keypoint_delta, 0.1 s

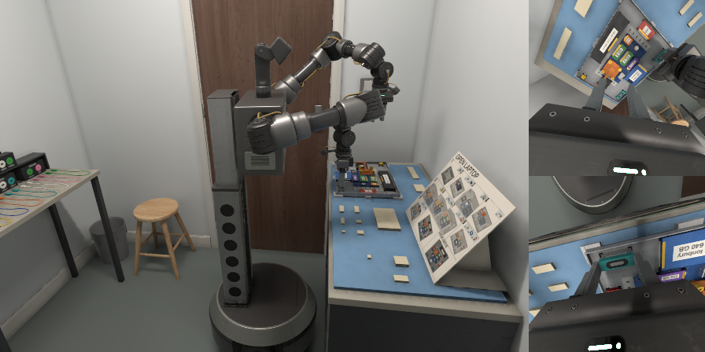R 322 644 1374, 0 100 0, 17 0 99, 59. L 487 386 1466, 0 100 1, -96 1 -28, 38. Base. Camera 1509, -2 40 92, 100 4 0

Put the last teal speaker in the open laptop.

R499506500502500505499500496 B500500500
